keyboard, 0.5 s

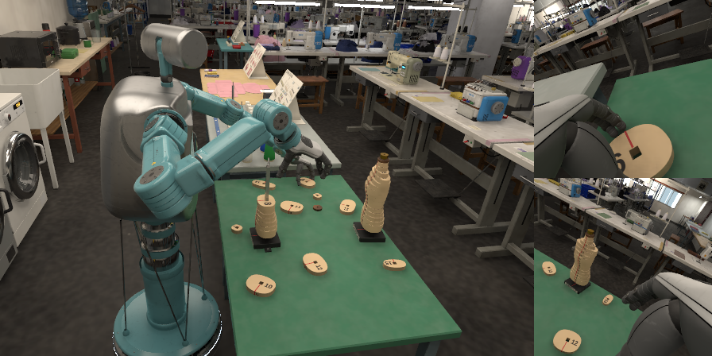R 110 443 898, -6 95 30, 98 0 20, 96, tips 15 -11 123, 21 103 125, 4 104 125. L 225 848 1638, 21 95 -23, -74 0 -68, 77, tips 15 -1 124, 21 -94 126, 4 -93 125. Base. Camera 866, 2 46 89, 100 -4 0

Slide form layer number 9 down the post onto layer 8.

L> f1 x14 thumb 0 -8 0 index 1 8 0 middle 0 7 1
